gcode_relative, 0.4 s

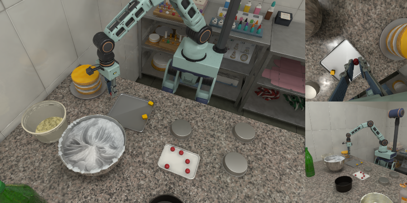R 488 -294 1006, 0 0 -100, -39 -92 0, 19. Base. Camera 1096 137 1784, -61 -22 -76, -37 93 3

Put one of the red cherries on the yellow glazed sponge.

G91 G1 X-40.0 Y-87.9 Z13.6 A-0.2 B-0.3 C-0.5 S18.0
